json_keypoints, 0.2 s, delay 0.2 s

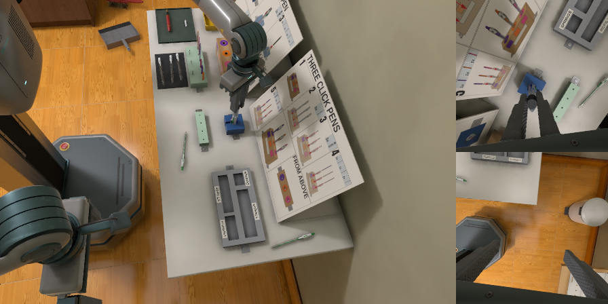R 346 -534 287, 0 0 -100, 0 -100 0, 128. L 686 -77 123, 0 0 -100, -78 -63 0, 18. Camera 528 -656 922, 12 46 -88, 99 -11 8
{"right": {"points": [346.2, -533.9, 407.0, 346.0, -459.7, 287.1, 346.0, -607.7, 286.9]}, "left": {"points": [686.2, -77.9, 243.2, 671.4, -89.4, 123.2, 700.7, -65.6, 123.3]}}

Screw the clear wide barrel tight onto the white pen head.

{"right": {"points": [346.2, -533.7, 407.0, 346.2, -459.7, 287.0, 346.1, -607.7, 286.9]}, "left": {"points": [686.7, -77.3, 242.1, 667.9, -92.0, 122.1, 704.9, -61.4, 122.1]}}
